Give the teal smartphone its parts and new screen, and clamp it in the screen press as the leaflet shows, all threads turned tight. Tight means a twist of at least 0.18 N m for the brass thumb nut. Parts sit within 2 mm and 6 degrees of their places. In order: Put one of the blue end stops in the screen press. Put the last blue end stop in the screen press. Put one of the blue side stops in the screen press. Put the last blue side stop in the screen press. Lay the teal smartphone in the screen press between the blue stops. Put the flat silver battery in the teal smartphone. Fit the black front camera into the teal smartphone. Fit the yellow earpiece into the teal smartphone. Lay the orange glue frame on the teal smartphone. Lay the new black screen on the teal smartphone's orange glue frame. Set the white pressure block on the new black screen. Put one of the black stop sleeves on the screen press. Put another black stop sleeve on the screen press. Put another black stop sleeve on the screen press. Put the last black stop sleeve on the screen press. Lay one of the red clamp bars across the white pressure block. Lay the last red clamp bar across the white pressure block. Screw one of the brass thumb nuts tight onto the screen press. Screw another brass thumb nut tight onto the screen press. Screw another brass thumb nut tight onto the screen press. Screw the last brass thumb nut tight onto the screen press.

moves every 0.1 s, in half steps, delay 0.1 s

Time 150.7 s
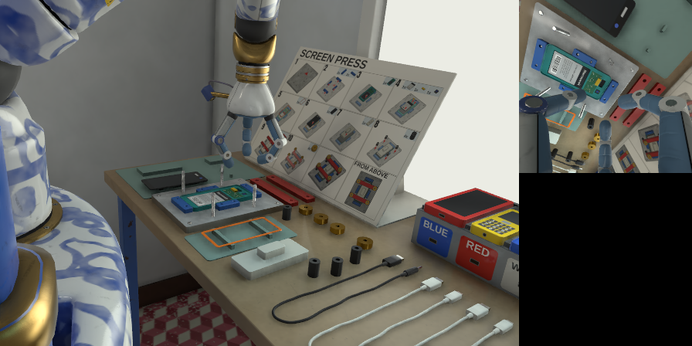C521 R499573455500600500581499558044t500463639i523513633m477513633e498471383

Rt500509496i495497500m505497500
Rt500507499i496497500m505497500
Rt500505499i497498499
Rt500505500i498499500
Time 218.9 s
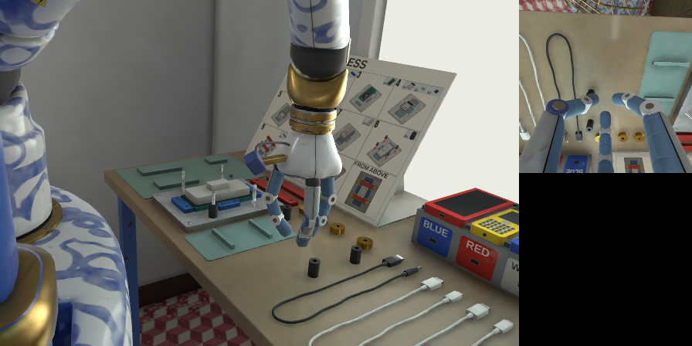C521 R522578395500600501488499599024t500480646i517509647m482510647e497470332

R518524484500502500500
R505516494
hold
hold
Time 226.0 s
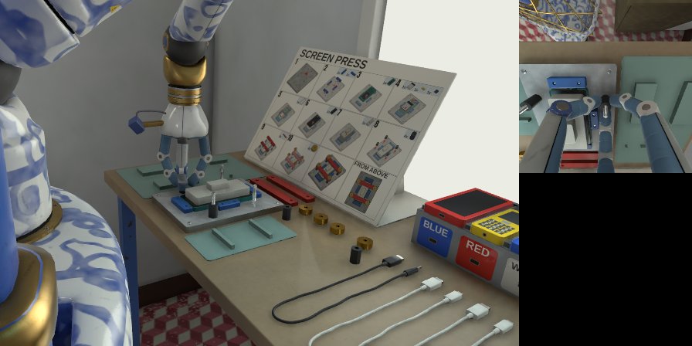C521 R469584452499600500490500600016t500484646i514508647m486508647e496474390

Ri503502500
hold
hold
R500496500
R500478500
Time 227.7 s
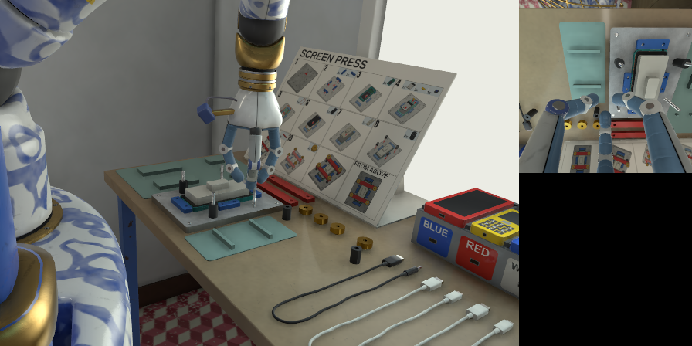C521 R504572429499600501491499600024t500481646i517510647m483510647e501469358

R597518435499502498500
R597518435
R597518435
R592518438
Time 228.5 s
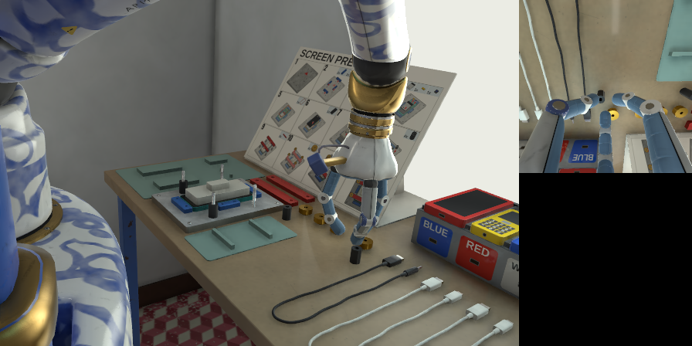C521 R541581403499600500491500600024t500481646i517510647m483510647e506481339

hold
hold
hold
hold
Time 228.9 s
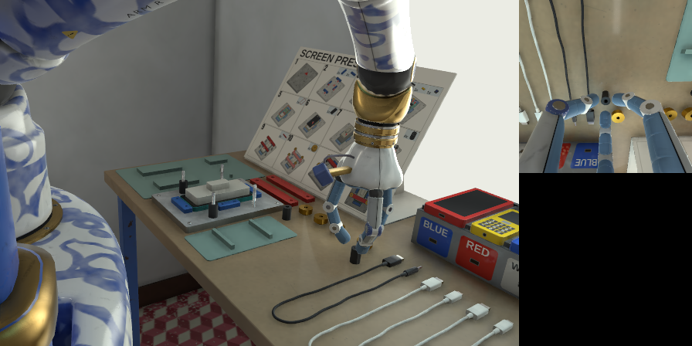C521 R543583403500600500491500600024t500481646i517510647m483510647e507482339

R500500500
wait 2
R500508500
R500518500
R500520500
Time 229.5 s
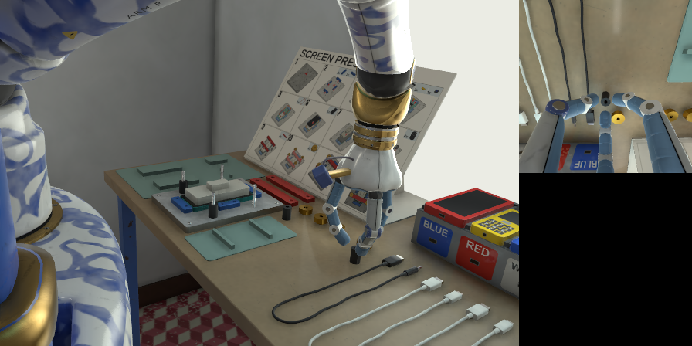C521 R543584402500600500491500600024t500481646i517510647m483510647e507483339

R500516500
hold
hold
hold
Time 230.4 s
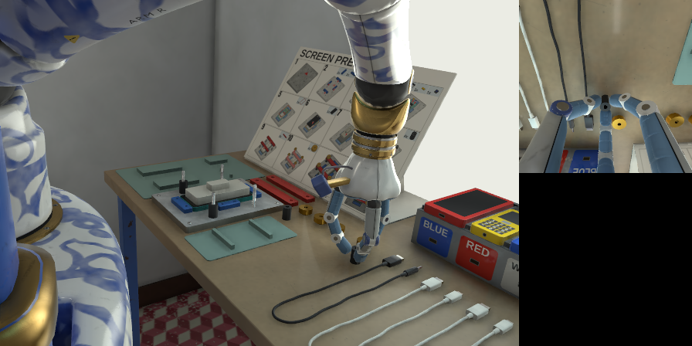C521 R543587403500600500491500600014t500485646i513507647m487508647e508484340

Rt500501499i497499498m503498498
Rt500504497i494496496m506496496
hold
R498492501i495497497
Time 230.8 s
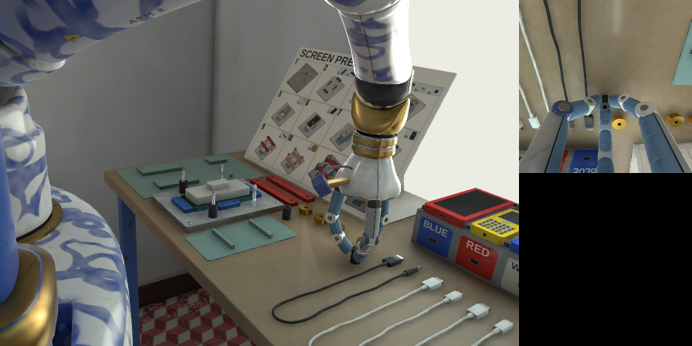C521 R543587403500600500491500600012t500485647i512506646m489507647e508484340

R495474504m505497497
R482464518500498500500
R460462539500494500500
R438466559500490500500
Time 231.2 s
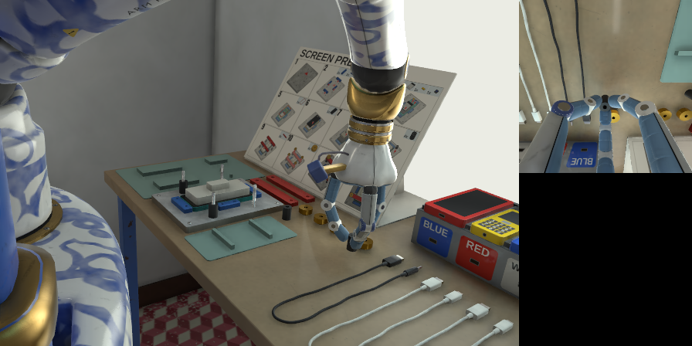C521 R540581405500600500490500600012t500486646i512506646m489507646e506482340

R428472566500486500500
R425476571500482500500
R424476571500482500500
R422476572501482502500
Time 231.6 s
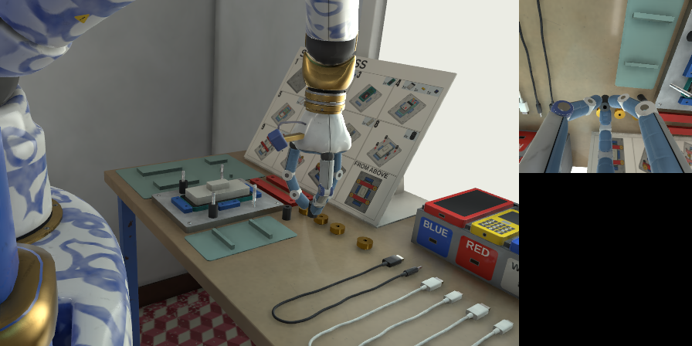C521 R525575420501600500479500598012t500486646i512506646m489507646e505476348

R424476571501482502500
R429478570501484502500
R434480564500488500500
R449490547500492500500
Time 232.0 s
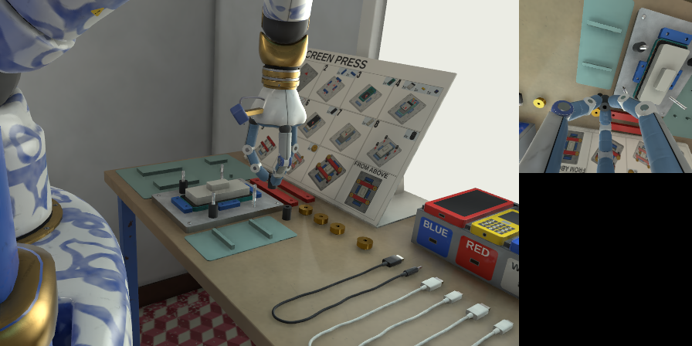C521 R509570435500600500468500595012t500486646i512506646m489507646e503473360

R470506526
R488514510
hold
hold
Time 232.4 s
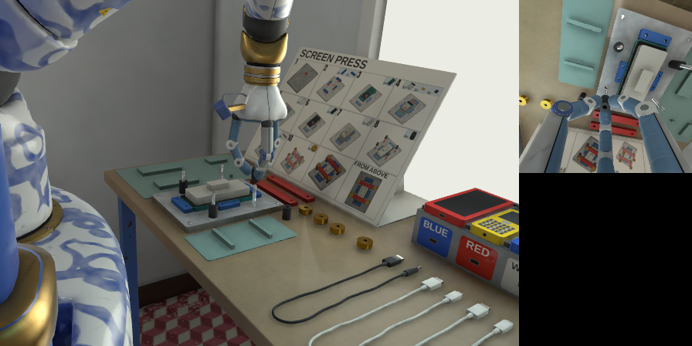C521 R503571440500600500465500594012t500486646i512506646m489507646e503473366

R500500500i496497498
hold
hold
hold
hold
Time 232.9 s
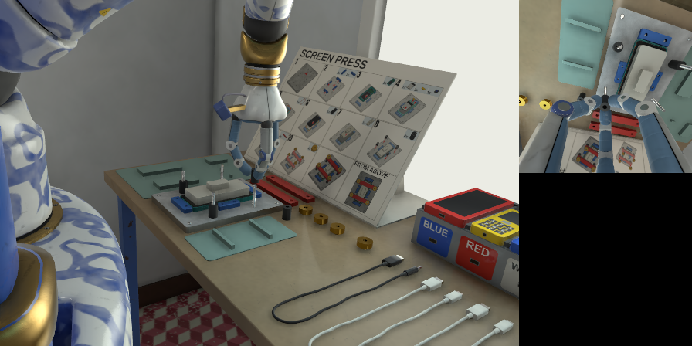C521 R503571440500600500465500594012t500486646i512506646m489507646e503473366

hold
R501502502498500501500
R501504504496500499500
R501508502496500499500
R500512500
R500520500
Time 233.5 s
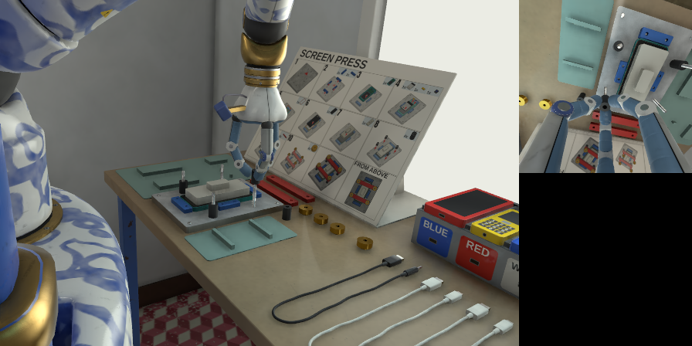C521 R503572441500600498465502594012t500486646i512506646m489507646e503474368

R500528500
R499538498
R499542498
R498534501
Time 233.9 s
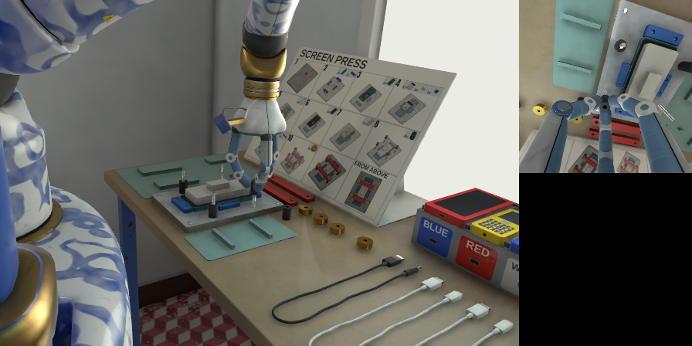C521 R503578440500600498465502594012t500486646i512506646m489507646e505477370

R500522500
R500510500
Rt500505497i496497498m504497498
hold
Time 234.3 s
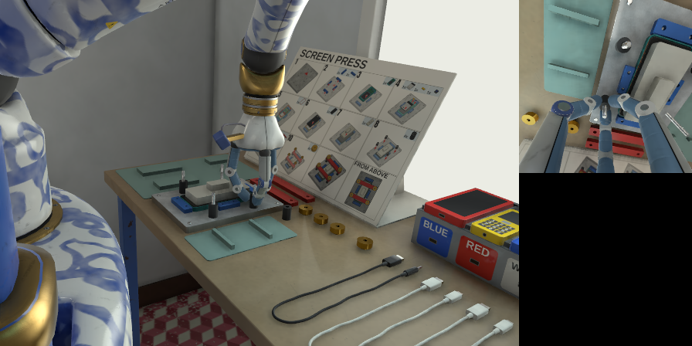C521 R503584440500600498465502594012t500486646i512506646m489507646e506480371

hold
Rt500503499i497498499m503497499
Rt500501500i499499500m501499500
Rt500499500i501500500m499500500
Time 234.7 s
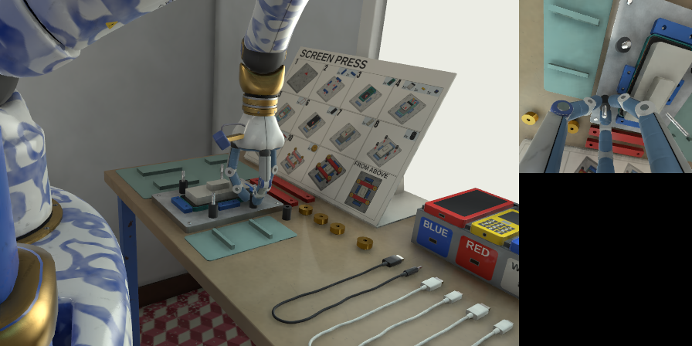C521 R503584440500600498465502594012t500486646i512506647m489507647e506480371

Rt500499500i501501500m499501500
Rt500498500i502501500m498501500
Rt500498500i502501500m498501500
Rt500497500i503502500m497502500
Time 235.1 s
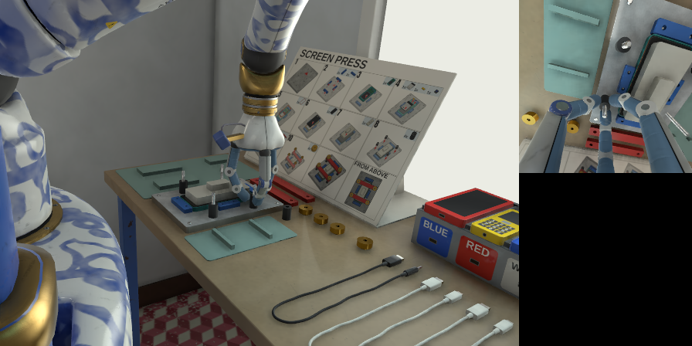C521 R503584440500600498465502594015t500484646i514507647m487508647e506480371

Ri503502500m496502500
hold
Rt500499500
R500498500
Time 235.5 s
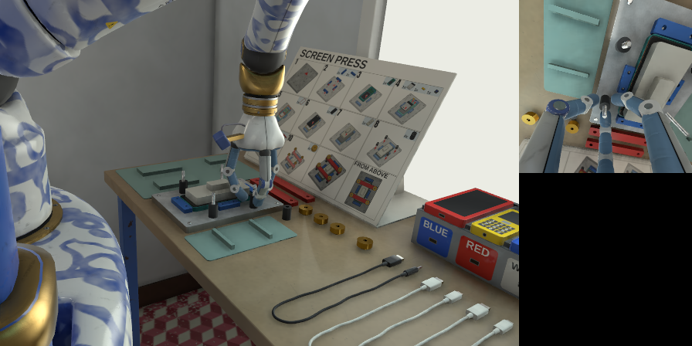C521 R503584440500600498465502594022t500481646i517509647m484509647e506480371

R500482500i500501500
R500464500
R502448499
R508442500500496500500
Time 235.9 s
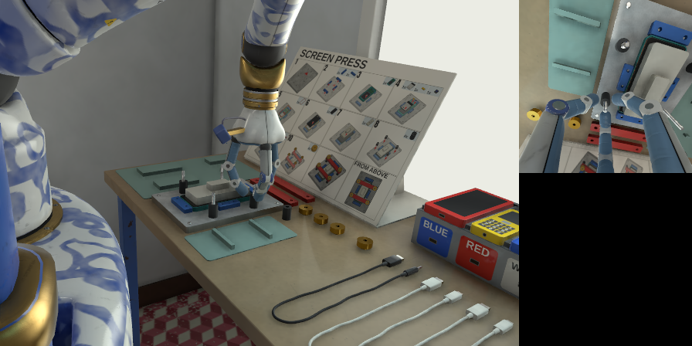C521 R503580440500600498465502594024t500480646i517510647m483510647e505478370

R531464493500484500500
R554498484502470501500
R563532481502464501500
R559550482502468501500
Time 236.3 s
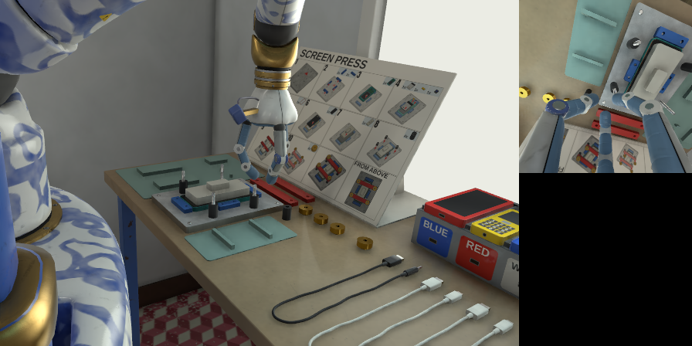C521 R509573439500600499455501589024t500480646i517510647m483510647e505476365

R536546489502480501500
R515532495
R504516499
hold
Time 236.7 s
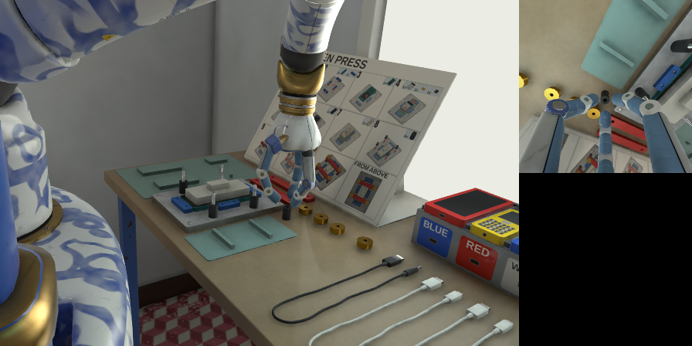C521 R518582436499600500441499581024t500480646i517510647m483510647e509484363

hold
hold
hold
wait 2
R500510500
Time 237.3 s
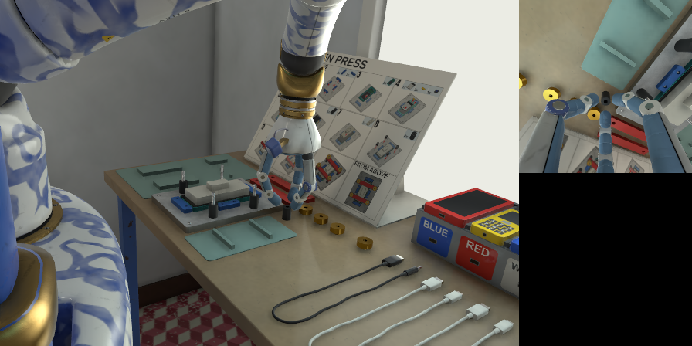C521 R518583436500600500441500581024t500480646i517510647m483510647e509484363

R500518500499500498500
R499518502
R498516501
hold
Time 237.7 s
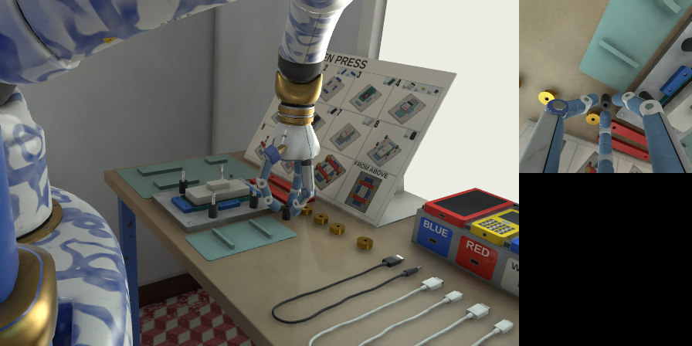C521 R518586436501600500441500581024t500480646i517510647m483510647e510486364

R500502500
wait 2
Rt500502500i497498500m503498500
Rt500505501i495497500m505497500
Rt500505501m505497500
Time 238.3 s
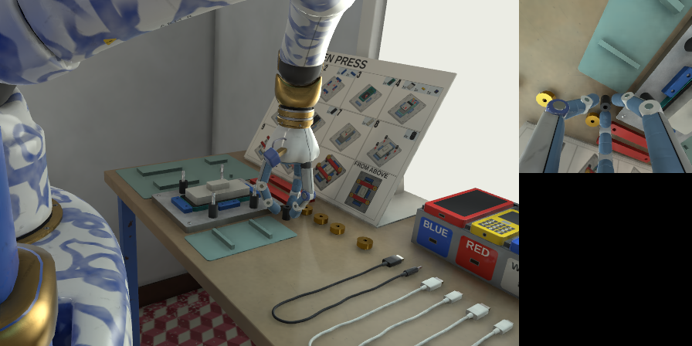C521 R518587436501600500441500581021t500481646i516509647m484509647e510486364

Rt500505500i495497500m505497500
Rt500506499i495497499m506497499
Rt500503499i497498499m503498499
Rt500505497i493496496m507496496
hold
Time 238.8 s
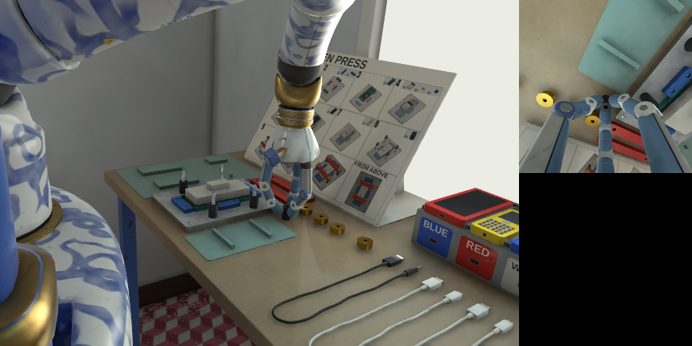C521 R518587436501600500441500581012t500486648i512507648m488507648e510486364

R500498500
R500480500i494497497
R497458503
R487444512500502500500
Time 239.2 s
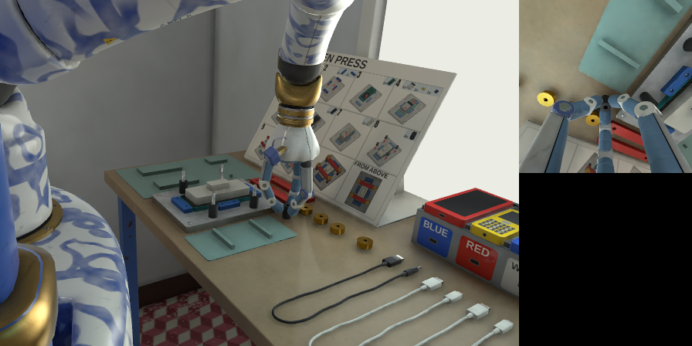C521 R518585436501600500441500581011t500486647i512507647m488506647e510485364

R472440525500506500500
R447450545500522500500
R426464565501538502500
R416478574501548502500
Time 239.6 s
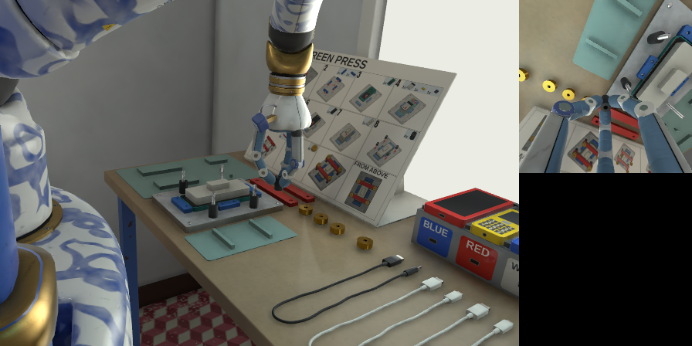C521 R512573442501600500448500585011t500486647i512507647m488506647e506478367

R414486574500552500500
R417488571500546500500
R426490565500536500500
R451504544501522502500
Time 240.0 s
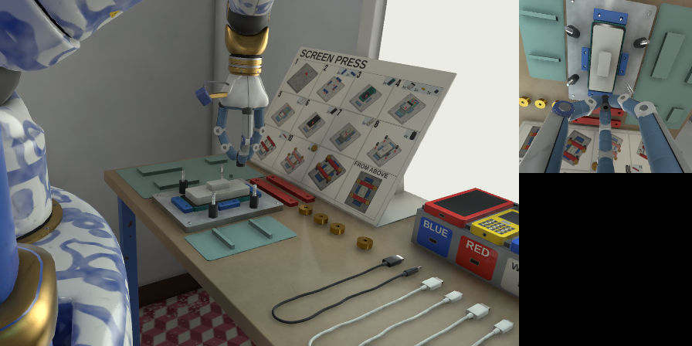C521 R494570458501600500480500598011t500486647i512507647m488506647e500474383

R473516523
R492514507
R498504501502500499500
hold
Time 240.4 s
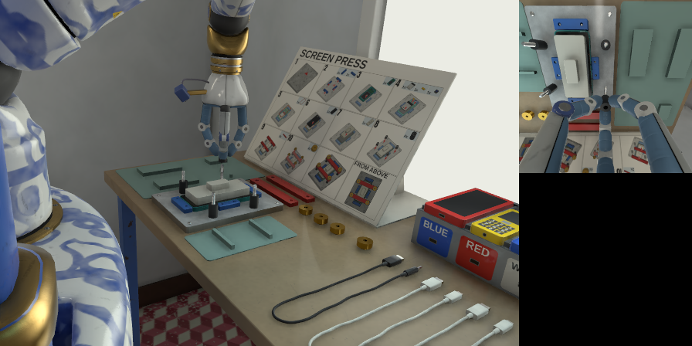C521 R487571464500600500490500600011t500486647i512507647m488506647e497476390

hold
hold
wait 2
R500502500502500501500
R500504500504500501500
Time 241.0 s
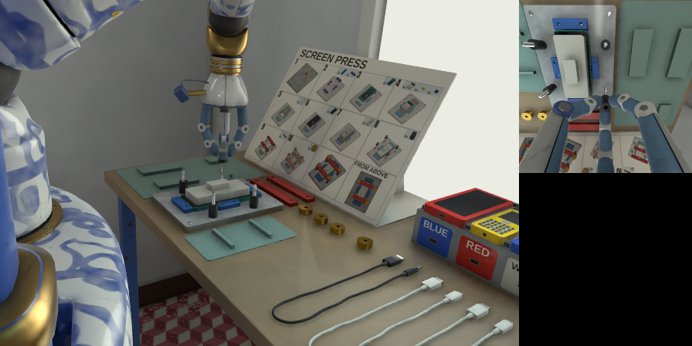C521 R486571464500600501490499600011t500486647i512507647m488506647e497475390

R501508498
R502512499502500499500
R500520500
R500528500
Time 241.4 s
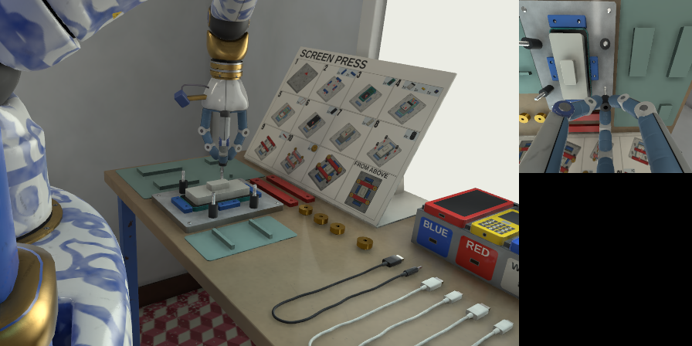C521 R487574464500600503490497599011t500486647i512507647m488506647e498476389

R498538501
R500542500
R499534498
R500522500
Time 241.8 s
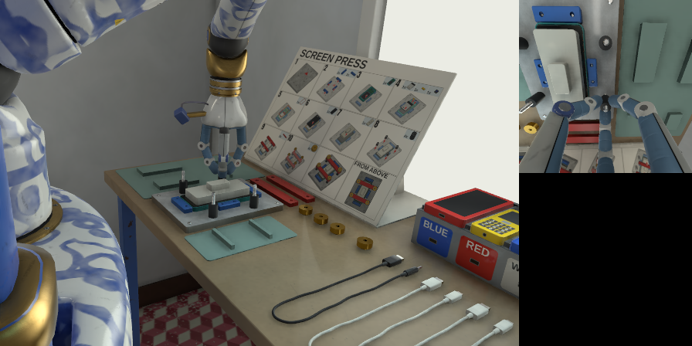C521 R486582464500600503490497599011t500486647i512507647m488506647e499480391

R500510500
hold
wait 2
Rt500502499i497498498m504498498
Rt500501500i499500500m501500500
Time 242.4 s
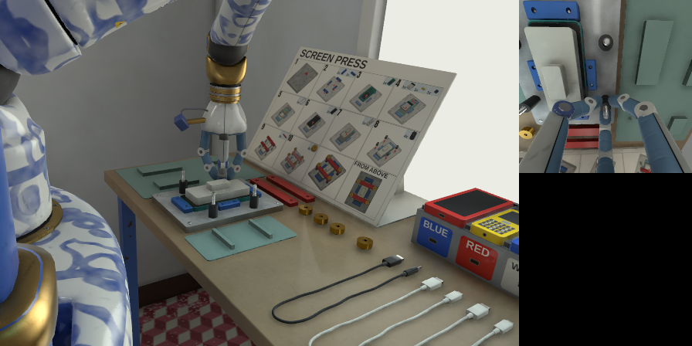C521 R486584464500600503490497599011t500486647i512507647m488506647e500481392

Rt500499500i501500500m499500500
Rt500498500i501501500m498501500
Rt500498500i502501500
Rt500497500i502502500m498502500
Rt500497500i504502500m496503500
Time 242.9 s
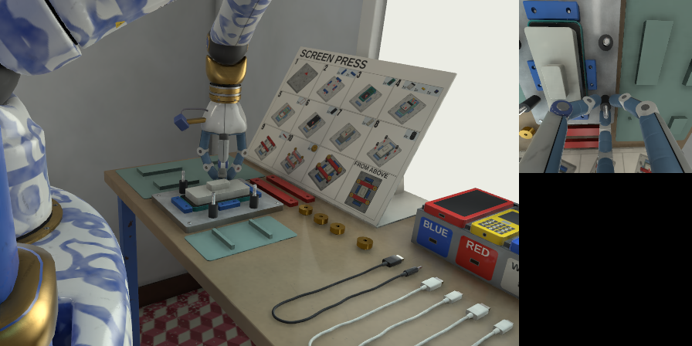C521 R486584464500600503490497599016t500484647i514508647m486508647e500481392

hold
Rm498501499
hold
R500494500
R500484500i500500499
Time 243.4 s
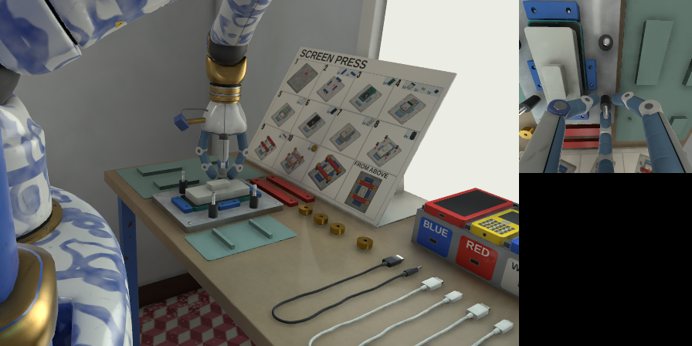C521 R486584464500600503490497599023t500481647i517510647m483510647e500481392

R500478500
R500480500
R500486500
hold
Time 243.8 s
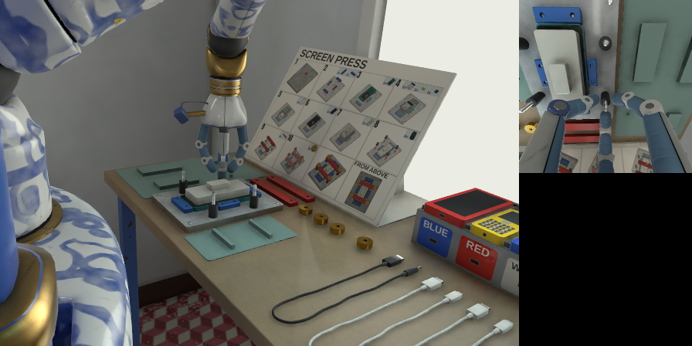C521 R486580464500600503490497599023t500481647i517509646m483510646e499479391

hold
R500500500
hold
R500498500t500494499i504503500m495503500
R500494500t500489499i509506500m490505500
R502490499t500484500i513508500m487508500
